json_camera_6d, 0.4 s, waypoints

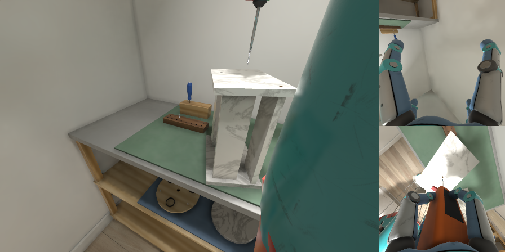R 152 -312 284, -1 87 50, 98 11 -17, 35, tips 0 -23 122, 26 0 122, 0 26 123, -22 0 122. L -468 242 -81, -22 -47 85, -73 66 17, 126, tips 0 86 115, 86 0 115, 0 -86 115, -86 0 115. Base. Head -55 30. Camera 402, 0 -87 -50
{"right": {"position": [0.152, -0.312, 0.284], "rotation": [0.198, -0.485, 0.852, 0.980, 0.108, -0.166], "gripper": 0.035, "thumb": [0.000, -0.023, 0.122], "index": [0.026, 0.000, 0.122], "middle": [0.000, 0.026, 0.123], "ring": [-0.022, 0.000, 0.122]}, "left": {"position": [-0.468, 0.242, -0.081], "rotation": [0.644, 0.587, 0.490, -0.732, 0.659, 0.173], "gripper": 0.126, "thumb": [0.000, 0.086, 0.115], "index": [0.086, 0.000, 0.115], "middle": [0.000, -0.086, 0.115], "ring": [-0.086, 0.000, 0.115]}, "base": [0.000, 0.000, 0.000], "head": [-0.956, 0.522]}

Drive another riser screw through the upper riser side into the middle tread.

{"right": {"position": [0.153, -0.299, 0.292], "rotation": [0.197, -0.485, 0.852, 0.980, 0.112, -0.163], "gripper": 0.021, "thumb": [0.000, 0.014, 0.093], "index": [-0.022, 0.000, 0.077], "middle": [0.000, -0.022, 0.076], "ring": [0.023, 0.000, 0.076]}, "left": {"position": [-0.468, 0.243, -0.081], "rotation": [0.645, 0.587, 0.490, -0.732, 0.659, 0.173], "gripper": 0.126, "thumb": [0.000, 0.086, 0.115], "index": [0.085, 0.000, 0.115], "middle": [0.000, -0.086, 0.115], "ring": [-0.086, 0.000, 0.115]}, "base": [0.000, 0.000, 0.000], "head": [-0.956, 0.522]}
